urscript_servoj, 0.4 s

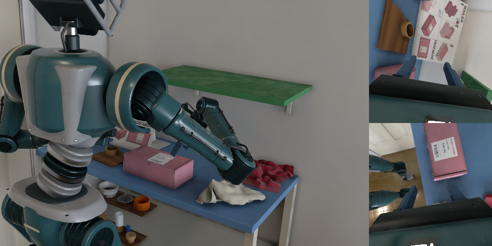R joints 35 43 -41 114 75 -83 -39, 410 -122 176, 5 50 -86, 100 -2 5, 70. L joints 3 35 -49 128 -46 -84 160, 424 214 171, 90 34 -29, 31 -1 95, 70. Torso joints 439. Base. Camera -759 -839 726, 81 49 -31, 53 -85 5
servoj([0.6187, 0.7592, -0.7124, 1.9967, 1.3064, -1.4499, -0.6840]) # right
rq_move(93) # right
servoj([0.0557, 0.6119, -0.8606, 2.2323, -0.8098, -1.4587, 2.7891]) # left
rq_move(93) # left
set_torso([0.439])
set_base([0.000, 0.000, 0.0000])

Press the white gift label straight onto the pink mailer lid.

servoj([0.6179, 0.7590, -0.7130, 1.9965, 1.3048, -1.4492, -0.6841]) # right
servoj([0.0131, 0.6218, -0.8004, 2.2637, -0.8003, -1.4335, 2.7618]) # left
